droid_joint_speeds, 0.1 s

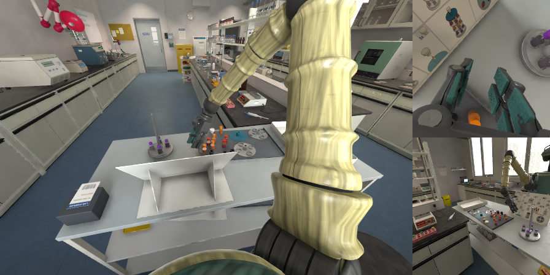R joints 154 29 -10 112 11 -44 64, 645 -364 130, 5 49 -87, 100 -7 1, 38. Torso joints 593. Base. Head -37 36. Camera 120 -54 607, 65 -49 -59, -60 -80 0

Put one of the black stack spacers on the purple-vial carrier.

[0.20, 0.48, -0.35, -0.02, -0.09, -0.26, -0.33, 0.66, 0.001, 0.000, 0.000, 0.00, 0.00, 0.00]
